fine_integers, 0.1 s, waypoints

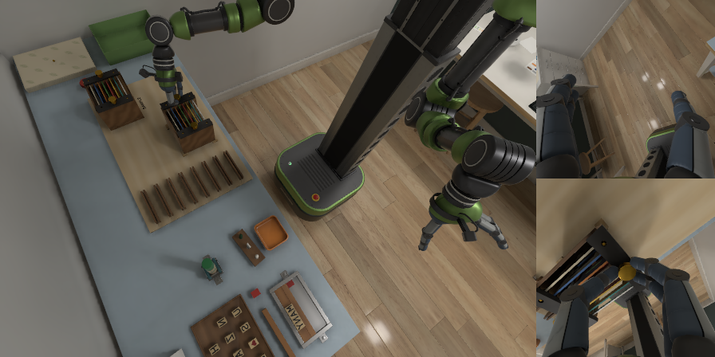R 662 -330 151, -9 -12 -99, -55 -82 15, 16, tips 0 -17 145, 12 15 146, -12 16 146. L 337 535 349, -18 68 -71, 67 -45 -59, 126, tips 0 75 145, 12 -74 147, -12 -74 147. Base. Camera 812 357 917, -30 -30 -91, -83 55 9
66162,-32995,15103,28657,-8809,-809,1571,0,-1735,14504,1151,1470,14617,-1152,1622,14617,33659,53454,34947,-21736,-9458,-1463,12610,0,7516,14544,1152,-7407,14654,-1151,-7407,14654,0,0,0

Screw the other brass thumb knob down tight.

66232,-33096,15117,22810,-19969,-1459,83,0,-719,14169,1152,802,14426,-1152,917,14422,33597,53488,34947,-21795,-9379,-1504,12610,0,7520,14542,1152,-7410,14652,-1152,-7410,14652,-53,-67,-6
